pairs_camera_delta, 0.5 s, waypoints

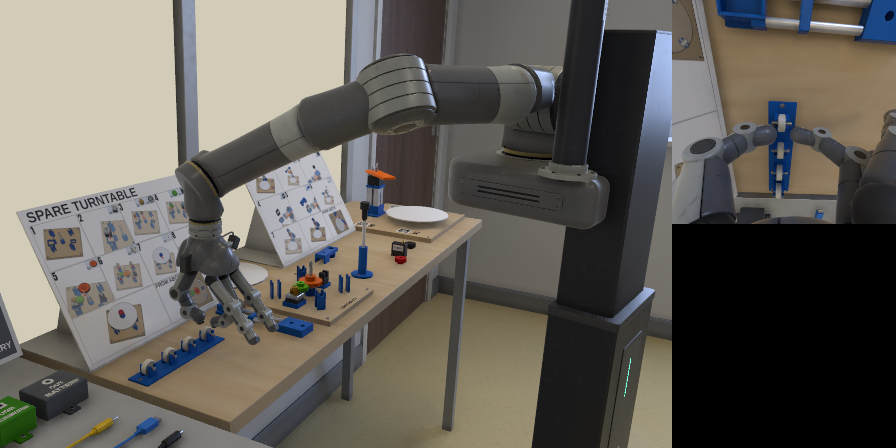R -243 188 1230, -3 96 27, 88 15 -44, 16, tips 0 -21 158, 30 125 157, 0 18 160, -30 124 157. Base. Camera 1356, 3 -96 -27

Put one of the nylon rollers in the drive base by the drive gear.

position x=-1 y=+11 z=+3 rotation rx=-0.1 ry=+0.0 rz=+0.1 grip=-1 index index_x=+0 index_y=+0 index_z=+0 middle middle_x=+0 middle_y=+0 middle_z=+0 ring ring_x=+0 ring_y=+1 ring_z=+0 | base forward=+0 left=+0 turn_left=+0.1
